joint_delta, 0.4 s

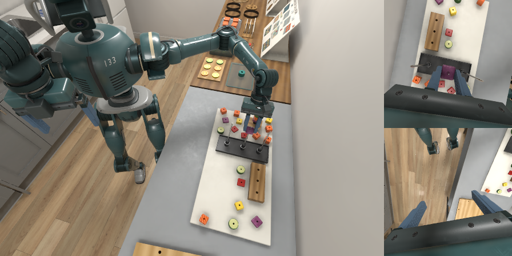R joints 140 7 -108 71 -41 98 -121, 416 -3 1292, 0 0 -100, 0 100 0, 110. L joints 84 105 -82 98 -76 74 -35, 355 553 1040, 34 -17 -93, -45 -89 0, 31. Torso joints 436. Base. Camera 742 250 1659, -57 9 -81, 18 98 -1

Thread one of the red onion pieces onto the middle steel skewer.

R500500500502500499501500 L482487370490498356465496 T501 B500500500
